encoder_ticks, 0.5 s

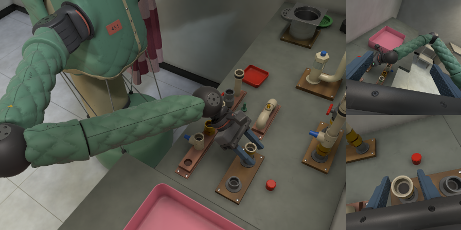R joints 106 53 -111 117 -136 61 80, 845 -244 69, 77 0 -64, 0 -100 1, 52. L joints 77 40 -36 117 -71 60 6, 642 40 453, 12 -96 -26, -97 -17 18, 110. Torso joints 468. Base. Camera 954 -723 817, -40 49 -77, 83 56 -8
3255,2656,788,3382,499,2745,2960,52,2929,2499,1638,3374,1243,2735,2120,110,468,0,0,2048

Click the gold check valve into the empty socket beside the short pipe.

3318,2679,792,3436,554,2785,2949,52,2930,2499,1639,3374,1244,2736,2121,110,467,0,0,2048
